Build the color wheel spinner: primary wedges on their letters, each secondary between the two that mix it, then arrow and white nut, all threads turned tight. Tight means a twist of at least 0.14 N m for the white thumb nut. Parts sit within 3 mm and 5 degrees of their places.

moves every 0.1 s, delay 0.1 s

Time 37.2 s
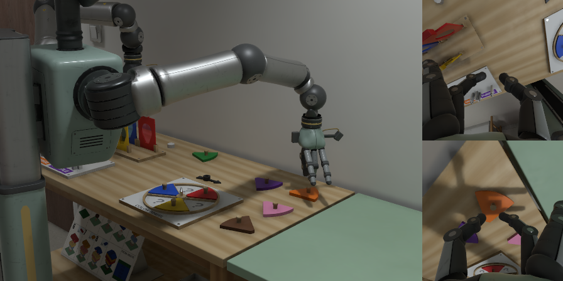C517 R574648649500600500517500401023t500479645i523602630m500519647r477602630e521557597 L437611718500600500524500403022t500521645i523402634m500481646r477399631e365534733

hold
hold
L501499498
R500500496 L501499497
hold
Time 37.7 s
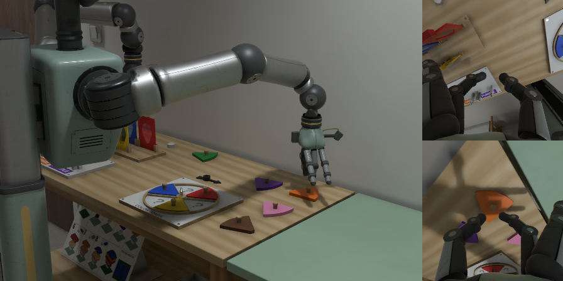C517 R574648649500600500517500401023t500479645i523602630m500519647r477602630e521557597 L437611717500600500524500403022t500521645i523402634m500481646r477399631e365533733

hold
hold
R500511498
R500522498
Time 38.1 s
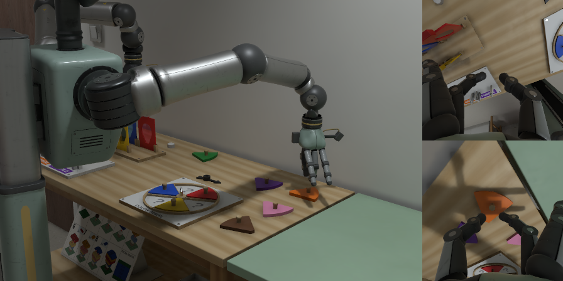C517 R574648648500600500517500401023t500479645i523602630m500519647r477602630e521557596 L437611717500600500524500403022t500521645i523402634m500481646r477399631e365533733

R500524498e502523505
R500518498e501519504
R499510498500500499500e500511503
hold
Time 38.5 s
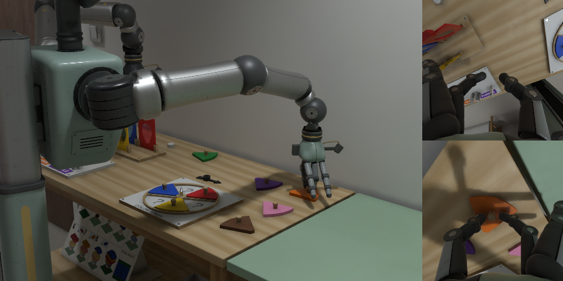C517 R575658648500600500517500401023t500479645i523602630m500519647r477602630e521564597 L437611717500600500524500403022t500521645i523402634m500481646r477399631e365534733

R499499498
hold
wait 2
Rt500504500m500497500
R499499498501501500500t500506500m500495500
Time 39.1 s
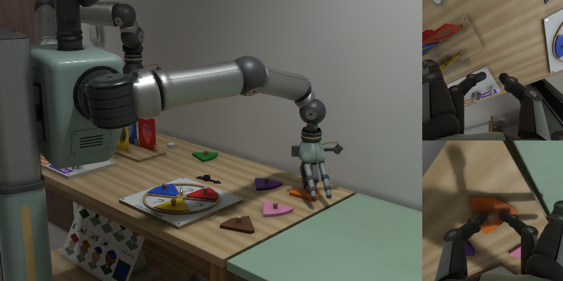C517 R575658648501600500517500401023t500479645i523602630m500519647r477602630e521565597 L437611717500600500524500403022t500521645i523402634m500481646r477399631e365533733

Rm500495500
R499499498500501500500t500506500m500495500
Rt500506500m500495500
Rt500501500m500499500
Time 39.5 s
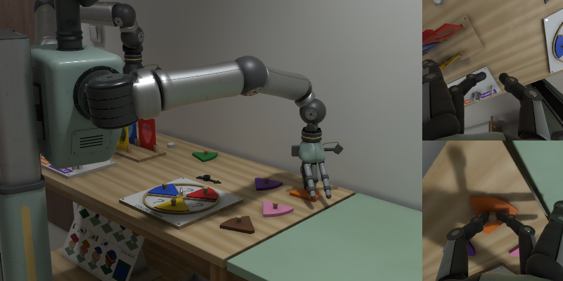C517 R575658648501600500516500401013t500484645i523602630m500515647r477602630e522564597 L437611717500600500524500403022t500521645i523402634m500481646r477399631e365533733

Rt500503498i500499501m500494497r500499501
Rt500504498i500494505m500492497r500494505
R499497498t500506498m500491497
R496484497i500494505m500492498r500494505
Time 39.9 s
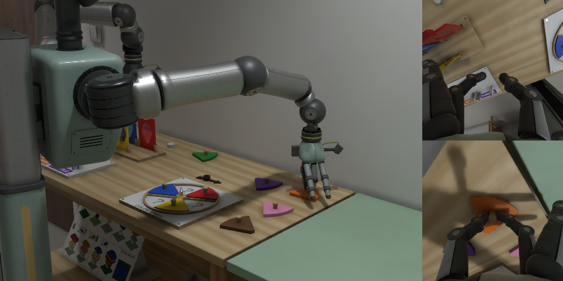C517 R575658648500600500516500401011t500485645i523599632m500514646r477599632e522564597 L437611717500600500524500403022t500521645i523402634m500481646r477399631e365533733

R490470495500501500500i500494505r500494505
R476464490500504500500i500494504r500494504
R462467486500507500500
R453479483500510500500i500499501m500492497r500499501
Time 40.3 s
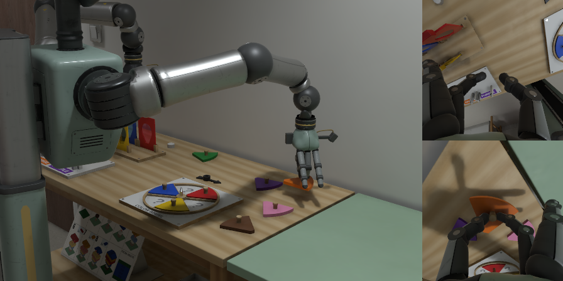C517 R567646645501600500512500401011t500485645i523592638m500514647r477592638e524555589 L437611717500600500524500403022t500521645i523402634m500481646r477399631e365533733

R448492481500512501500i500497502r500497502e507484464
R445499480500513501500e505488468
R445500481500513501500i500499500r500499500e504495473
R445500481500513501500i500499500r500499500e501492479
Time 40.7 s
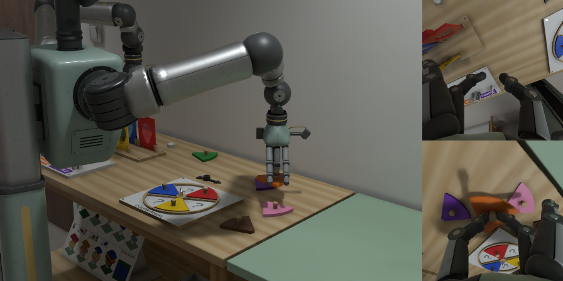C517 R545643638501600500494500400011t500485645i523589640m500514647r477589640e527547572 L437611717500600500524500403022t500521645i523402634m500481646r477399631e365533733

R445499481500513501500i500499500r500499500e499489484
R444499480499513501500i500497502r500497502e500494488
R445500481500513501500e501500491
R446501481500512501500
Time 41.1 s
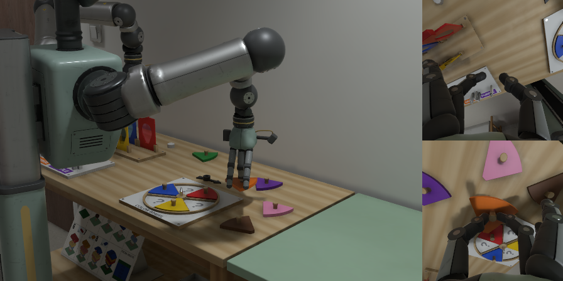C517 R521643631501600500474500403011t500485645i523588640m500514647r477588640e528544563 L437611717500600500524500403022t500521645i523402634m500481646r477399631e366533733

R446501481500511501500
R452506483500509501500
R460513485499507501500
R471516489499504501500
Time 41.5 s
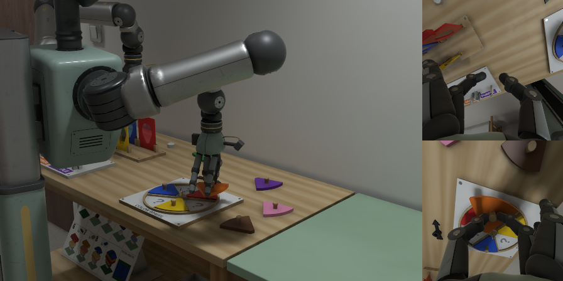C517 R499645624501600500460501408011t500485645i523586641m500514647r477586641e528545562 L437611717500600500524500403022t500521645i523402634m500481646r477399631e366533733

R482514493
R491508496
hold
hold
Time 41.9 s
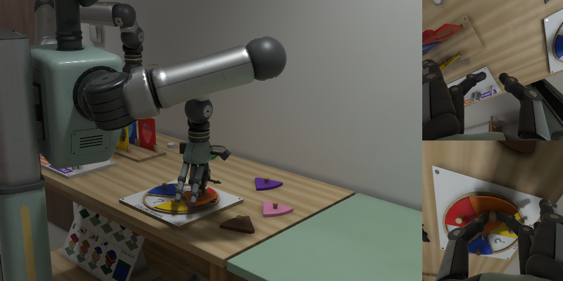C517 R492650621500600499458500409011t500485645i523586641m500514647r477586641e529549566 L437611717500600500524500403022t500521645i523402634m500481646r477399631e366533733

hold
hold
R500500499
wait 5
R500499500
hold
hold
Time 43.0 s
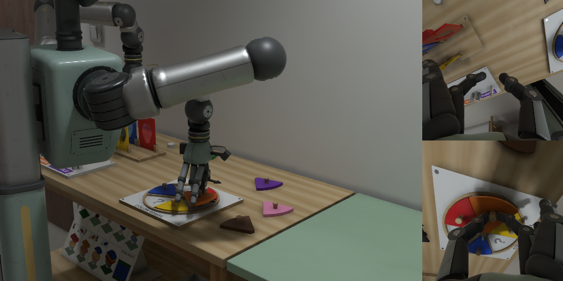C517 R492650622500600499458499409011t500485645i523586641m500514647r477586641e529549566 L437611717500600500524500403022t500521645i523402634m500481646r477399631e366533733

hold
R500501501499500501500
R499503503498500503500
R499504502498500502500e499501507
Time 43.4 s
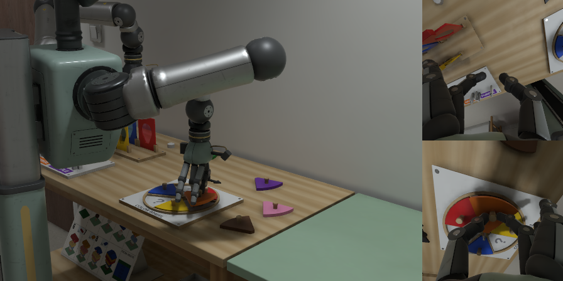C517 R492650622499600498458498409011t500485645i523586641m500514647r477586641e529549567 L437611717500600500524500403022t500521645i523402634m500481646r477399631e366533733

R499505501
R499505500
R500506499
R500505498
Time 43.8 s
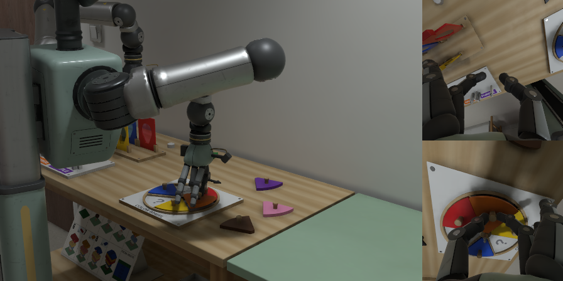C517 R492653623498600497458496409011t500485645i523586641m500514647r477586641e529550569 L437611717500600500524500403022t500521645i523402634m500481646r477399631e366533733

R500505499
R500504499
R500503499
hold
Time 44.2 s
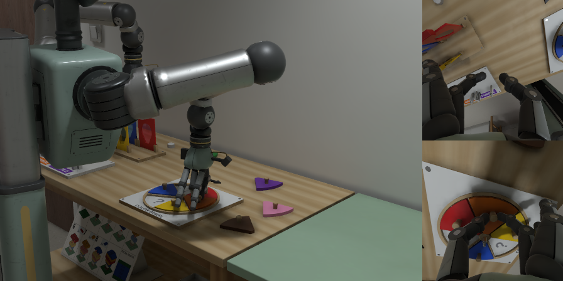C517 R492655623498600497458496409011t500486645i523586641m500515647r477586641e529552569 L437611717500600500524500403022t500521645i523402634m500481646r477399631e366533733

hold
hold
hold
hold
R499499499500499500500t500502499m500495498
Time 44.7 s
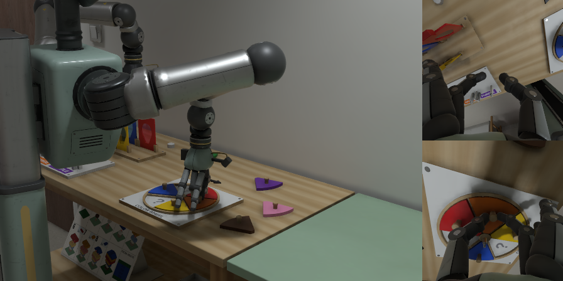C517 R492655623498600497458496409011t500486645i523586641m500514647r477586641e529552569 L437611717500600500524500403022t500521645i523402634m500481646r477399631e366533733

Rt500501500m500500501
R500499499500499500500t500499500m500501500
Rm500501500
R500500499t500499499m500501499
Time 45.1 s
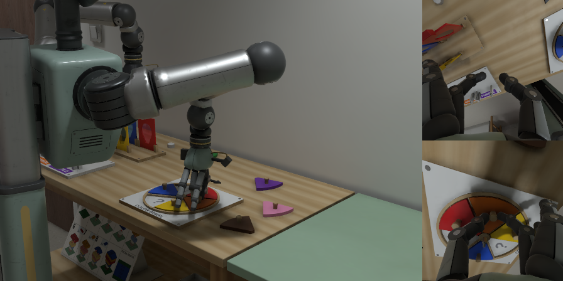C517 R492655623497600497459496409013t500485646i523586641m500516648r477586641e529552570 L437611717500600500524500403022t500521645i523402634m500481646r477399631e366533733

Rt500498500
Rt500495500i500501499m500505500r500501499
Rt500494500i500508494m500505500r500508494
R500497500i500512492m500503500r500512492
R506484505i500512492r500512492
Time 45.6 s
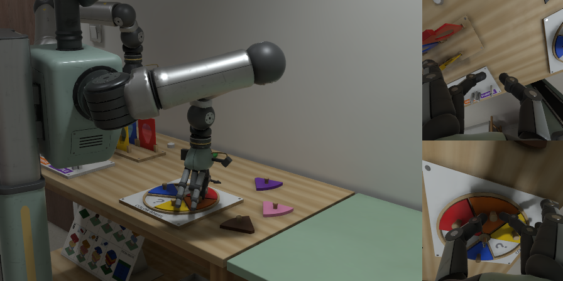C517 R492655623497600497459496409022t500481645i523590639m500520647r477590639e529552570 L437611717500600500524500403022t500521645i523402634m500481646r477399631e366533733

R514471511500501500500t500499500i500509493r500509493
R526473521501503500500i500505496r500505496
R536483532501506499500e495490510
R541493536501507499500i500504496r500504496e495496518
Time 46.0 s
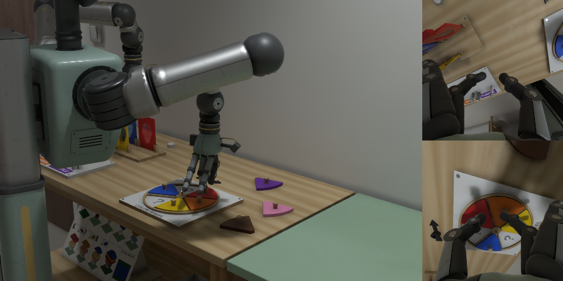C517 R501646630497600498456497410024t500479645i523600632m500520647r477600632e528547568 L437611717500600500524500403022t500521645i523402634m500481646r477399631e366533733

R542498537501507499500i500503497r500503497e495501522
R542500537501508499500e495505525
R543499537501509499500i500502498r500502498e493505528
R542499536501508499500
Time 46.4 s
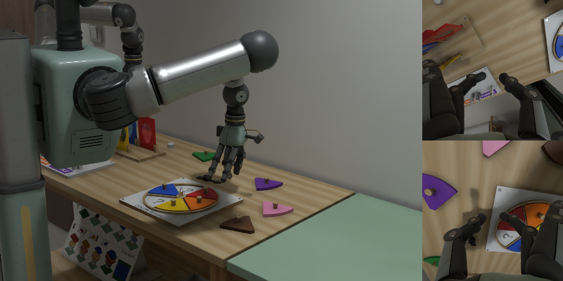C517 R520645647498600498446497416024t500479645i523600631m500520647r477600631e526547578 L437611717500600500524500403022t500521645i523402634m500481646r477399631e366533733

R541500536502508498500i500504497r500504497
R539502534502507498500
R534504529501505499500i500503497r500503497
R526507522501503499500i500501499r500501499
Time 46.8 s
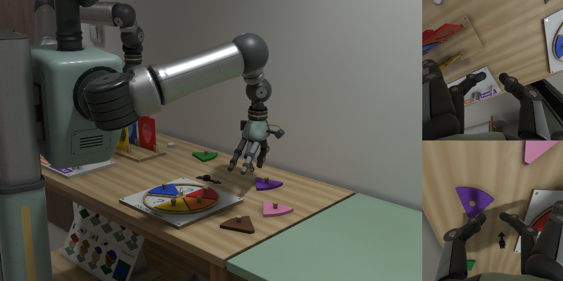C517 R537645662499600500437499422024t500479645i523602629m500520647r477602629e522550592 L437611717500600500524500403022t500521645i523402634m500481646r477399631e366533733

R518508516
R510505508
hold
hold
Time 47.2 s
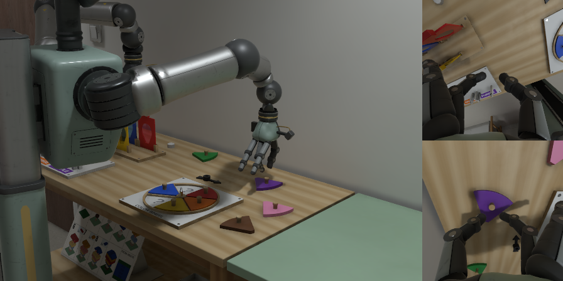C517 R544648668499600500436500423024t500479645i523603629m500520647r477603629e517555602 L437611717500600500524500403022t500521645i523402634m500481646r477399631e365533733

hold
hold
R501511498500501499500
R502522497
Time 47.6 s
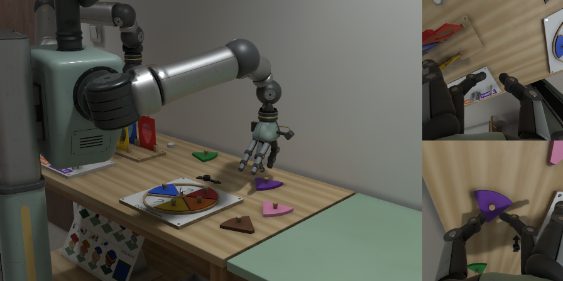C517 R544648668500600501436500423024t500479645i523603629m500520647r477603629e517555601 L437611717500600500524500403022t500521645i523402634m500481646r477399631e365533733

R501524498499500500500
R500518498
R498510499
hold
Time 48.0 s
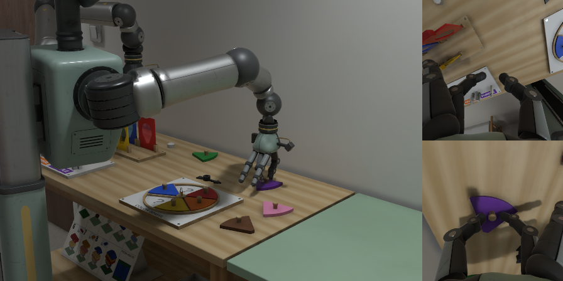C517 R545658668500600499436499423024t500479645i523603629m500520647r477603629e517560603 L437611717500600500524500403022t500521645i523402634m500481646r477399631e366533733

R500499498
hold
hold
hold
Rt500504500m500495500
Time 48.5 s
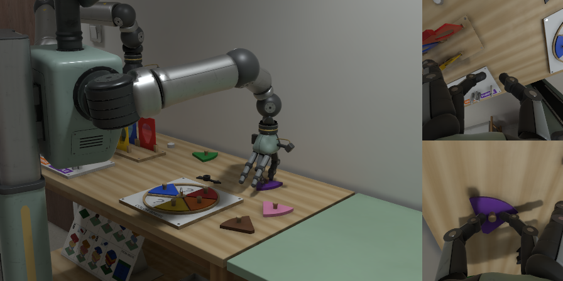C517 R545658668500600499436500424024t500479645i523603629m500520647r477603629e517561603 L437611717500600500524500403022t500521645i523402634m500481646r477399631e365533733

R499499499501499500500t500506500m500493500
hold
Rt500506500m500493499
Rt500506500m500493499
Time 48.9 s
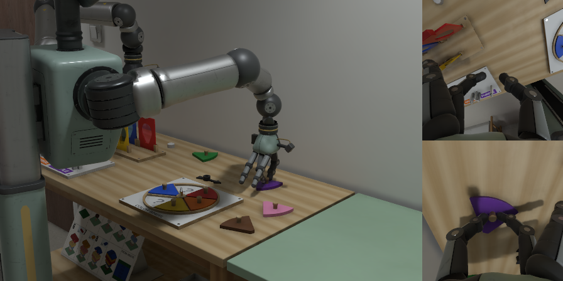C517 R545658668500600500436500423014t500483645i523603629m500515647r477603629e518561603 L437611717500600500524500403022t500521645i523402634m500481646r477399631e366533733

Rt500502499m500496498
Rt500504498i500496504m500492497r500496504
Ri500494505r500494505
R499497498t500506498i500494505m500491497r500494505
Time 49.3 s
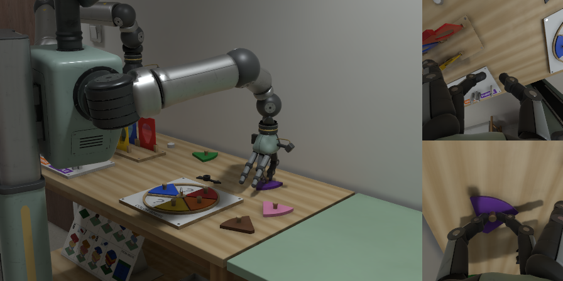C517 R545658668500600500436500423011t500485645i523602630m500513647r477602630e518561603 L437611717500600500524500403022t500521645i523402634m500481646r477399631e366533733

R495484497500498500500i500494505r500494505
R489470496500493500500i500494505r500494505
R476465493500476500500
R464469489500458500500i500498502r500498502
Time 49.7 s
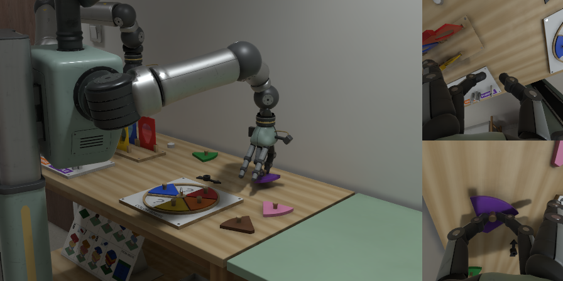C517 R541650667500600500443500418011t500485645i523595636m500513647r477595636e518556601 L437611717500600500524500403022t500521645i523402634m500481646r477399631e366533733

R457480488500448500500e497467488
R457493488500446500500
R458499488500446501500
R459500488500445501500
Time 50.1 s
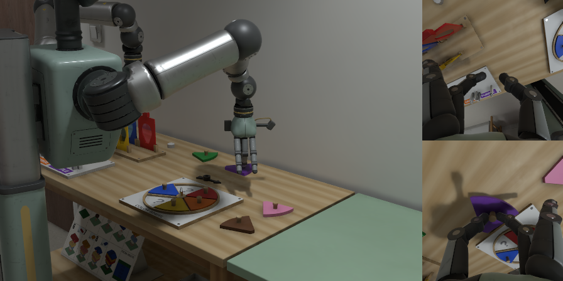C517 R523643663501600500517500401011t500485645i523592638m500513647r477592638e518542594 L437611717500600500524500403022t500521645i523402634m500481646r477399631e366533733

R460499488500445500500
R459499488500446500500
R456499488499446501500
R455501488499447501500e486483508
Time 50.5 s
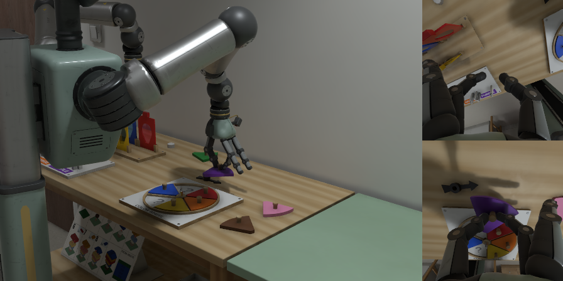C517 R505643658501600500584499446011t500485645i523592638m500513647r477592638e515534593 L437611717500600500524500403022t500521645i523402634m500481646r477399631e366533733

R456506488500451501500
R459512488500459501500
R469515490500475501500
R480514494
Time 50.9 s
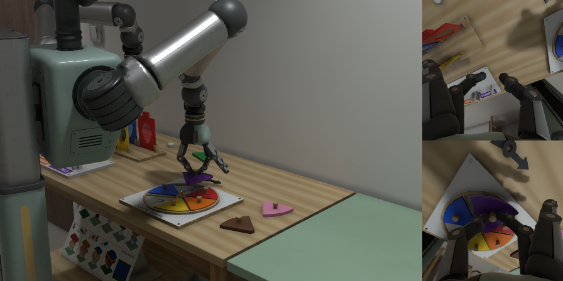C517 R487647654500600499600500509011t500485645i523592638m500513647r477592638e509529598 L437611717500600500524500403022t500521645i523402634m500481646r477399631e366533733

R491509497
R497503498500500500500
hold
hold
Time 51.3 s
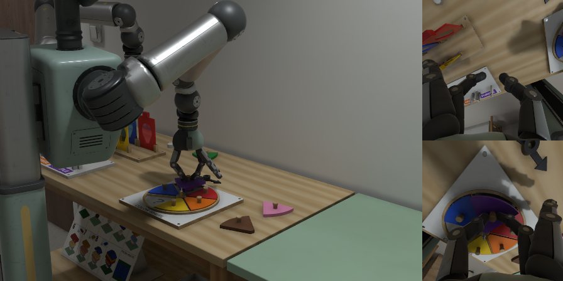C517 R484651653500600499599500513011t500485645i523592638m500513647r477592638e509531600 L437611717500600500524500403022t500521645i523402634m500481646r477399631e366533733

hold
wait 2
R500502500500499501500
R501504500499499501500
R501505500
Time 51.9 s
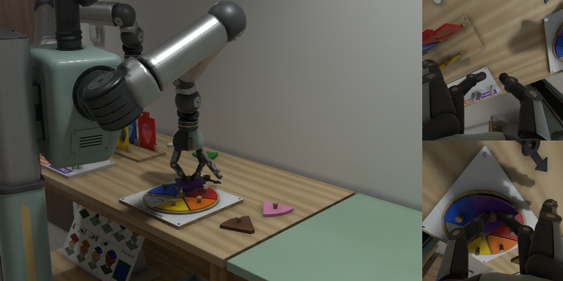C517 R484651654499600499599501514011t500485645i523592638m500513647r477592638e509532601 L437611717500600500524500403022t500521645i523402634m500481646r477399631e366533733

R500506499
R499506499
R499504499
R500503499
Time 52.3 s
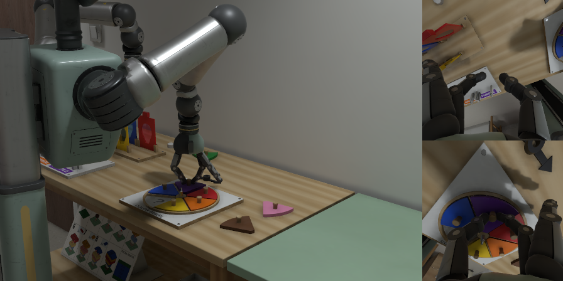C517 R484654654499600498599501514011t500485645i523592638m500513647r477592638e509534602 L437611717500600500524500403022t500521645i523402634m500481646r477399631e366533733

R500502499
R499501499
hold
hold
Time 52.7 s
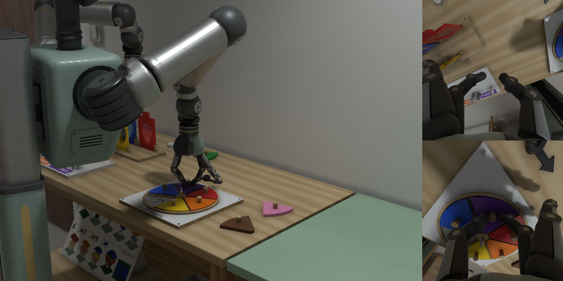C517 R484655654499600498599501514011t500485645i523592638m500513647r477592638e509535602 L437611717500600500524500403022t500521645i523402634m500481646r477399631e366533733

hold
hold
R500500499500499500500t500503499i500501499m500496499r500501499
Rt500499500i500501500m500499500r500501500
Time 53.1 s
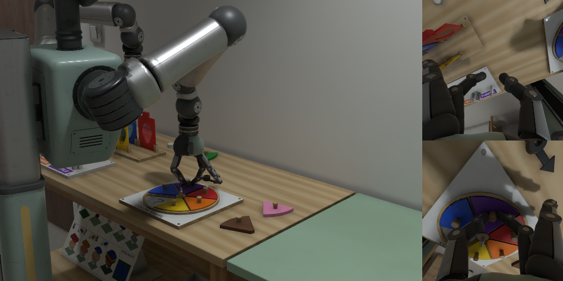C517 R484655654499600498599501514011t500485645i523592638m500513647r477592638e509535603 L437611717500600500524500403022t500521645i523402634m500481646r477399631e366533733

Rm500501500
Rt500499500i500501499r500501499
Rt500499500m500501500
Rt500499500i500499501m500501500r500499501
Rt500495500i500499501m500505500r500499501
Rt500495499i500506496m500505499r500506496
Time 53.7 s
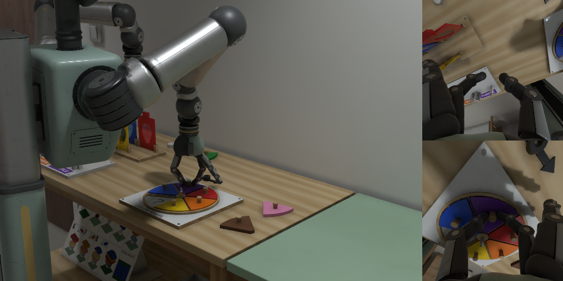C517 R484655654499600498599501515014t500483645i523592638m500515647r477592638e509535603 L437611717500600500524500403022t500521645i523402634m500481646r477399631e366533733

Ri500507494r500507494
R500498498t500498499i500508493r500508493 L501500499500499500500
R506485495i500507494r500507494 L512506504500488501500
R514468492500502500500 L526515510500473501500
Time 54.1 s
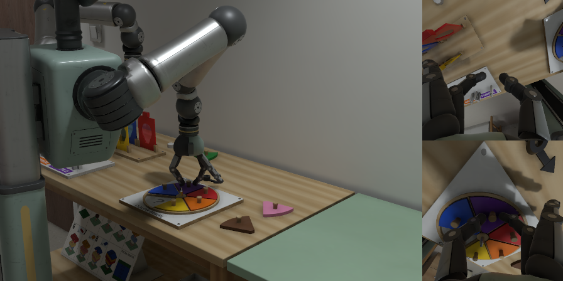C517 R484655654499600498599501515023t500479645i523595636m500519647r477595636e509535603 L437611717500600500525500403022t500521645i523402634m500481646r477399631e366533733

R527462485500508500500i500506495r500506495 L536521513501460501500
R539465477500514500500i500506495r500506495 L539523515501451500500e541496503
R546470473500519500500i500504496r500504496 L538522515501448500500e539499502
R549472472500522500500i500504497r500504497 L536521514501447500500e537504503
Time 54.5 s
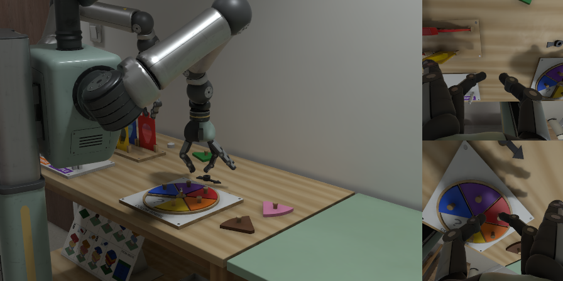C517 R495641648499600499600501504024t500479644i523599632m500520647r477599632e512526589 L451620723499600499571500430022t500521645i523402634m500481646r477399631e381530735

R548474472500523500500 L534520514502447500500e536514506
R549475471500524499500 L533519514502446500500e534519507
R549476472500524499500 L532520513501447500500e534517504
R550475472500525499500e508504465 L533520513501447500500e535514500
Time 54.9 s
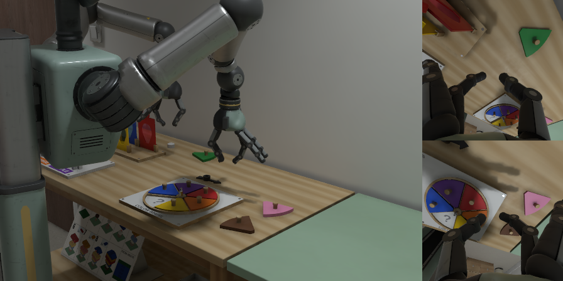C517 R516630635499600500595501470024t500479644i523602629m500520647r477602629e516522569 L467629729499600500600501502022t500521645i523402634m500481646r477399631e397535736

R549476472500523499500e510511468 L534520514501448500500e536515498
R549476471500522500500e507510474 L536520514501448500500e538518496
R545477473500519500500e502504482 L537521515502451500500e539520494
R541479476499515499500 L537522516502455500500e540522492
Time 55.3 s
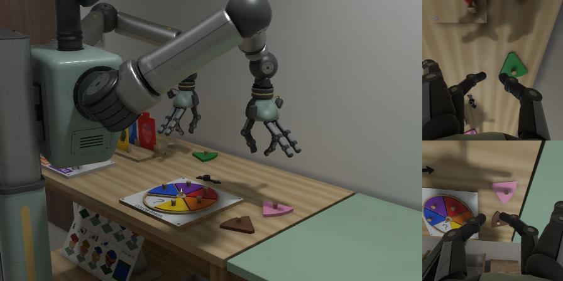C517 R537619623499600501579501438024t500479644i523603629m500520647r477603629e518524554 L482638735499600499569501572022t500521645i523402634m500481646r477399631e412542736

R533482481499510499500 L532519513501467499500e536520491
R525486486500506499500 L524515510501482499500
R513492491 L513508506501493499500
R504496496
